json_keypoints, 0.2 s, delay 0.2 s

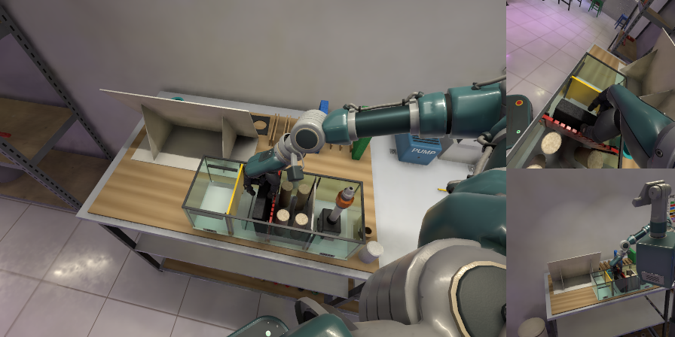R 393 -210 142, -19 4 -98, 65 76 -9, 17, tips 15 25 124, 15 70 126, 6 43 74, -10 40 65, -22 40 59. Base. Head -28 54. Camera 117 -39 706, 51 -27 -81, -47 -88 0
{"arm": {"points": [415.8, -215.4, 259.3, 381.2, -223.9, 143.2, 404.9, -196.2, 139.9], "thumb": [15.4, 24.6, 124.4], "index": [15.2, 69.5, 125.8], "middle": [6.4, 42.9, 73.7], "ring": [-9.7, 40.5, 65.5], "little": [-21.6, 39.8, 58.8]}, "base": [0.0, 0.0, 0.000], "head": [-0.490, 0.949]}

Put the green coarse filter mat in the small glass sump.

{"arm": {"points": [416.5, -224.4, 288.1, 378.8, -232.2, 172.5, 409.2, -201.9, 168.5], "thumb": [15.4, 19.6, 124.4], "index": [15.3, 73.5, 125.8], "middle": [6.3, 43.0, 74.0], "ring": [-9.8, 40.0, 65.8], "little": [-21.0, 39.3, 59.3]}, "base": [0.1, 0.1, 0.000]}
